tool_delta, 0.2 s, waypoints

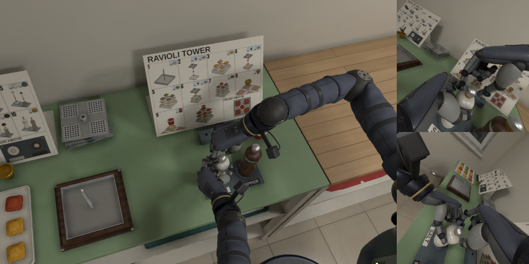R 131 833 426, 0 100 0, -99 0 -14, 11, tips 2 27 124, 28 63 126, 7 43 71, -10 40 64, -21 40 58. L 129 874 423, 40 45 80, 89 0 -45, 31, tips 14 -14 124, 15 -75 125, 7 -45 63, -10 -43 56, -22 -42 51. Base. Camera 1015, 6 85 52, 100 -7 0

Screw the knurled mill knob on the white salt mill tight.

R500500500500500500489t501510499i500491498m500500500l500500500 L500500500500500500485t502481497i503518496m500501500r500500500l501501500
